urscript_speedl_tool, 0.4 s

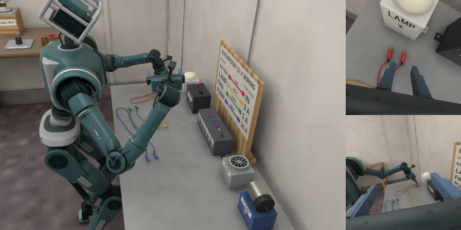R -17 545 1112, -10 7 99, 99 -5 10, 110. L -2 877 1646, 39 90 19, 46 -2 -89, 32. Base. Camera 957, 2 56 83, 100 -3 0

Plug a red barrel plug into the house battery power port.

speedl(in_tool([0.000, 0.000, 0.000, 0.00, 0.00, 0.00]), a=5) # right
rq_move(0) # right
speedl(in_tool([0.001, 0.003, 0.021, 0.00, -0.01, -0.01]), a=5) # left
rq_move(182) # left
set_base([0.000, 0.000, 0.000])
